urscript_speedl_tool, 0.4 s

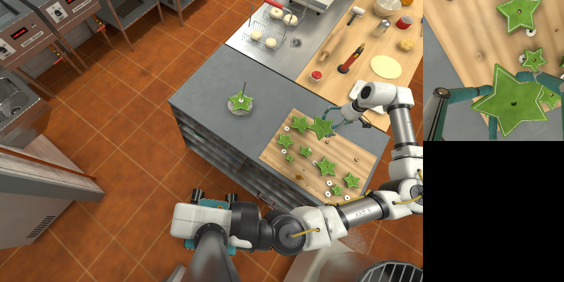R 590 876 410, 1 100 0, -100 1 5, 58, tips 0 -7 198, 44 23 199, -43 24 199. Base. Camera 1031, -1 93 36, 100 1 0

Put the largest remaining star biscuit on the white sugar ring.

speedl(in_tool([-0.111, 0.198, -0.085, -0.02, 0.00, -0.24]), a=5)
rq_move(192)
set_thumb([0.000, 0.000, 0.000])
set_index([0.000, 0.000, 0.000])
set_middle([0.000, 0.000, 0.000])
set_base([0.000, 0.000, 0.000])
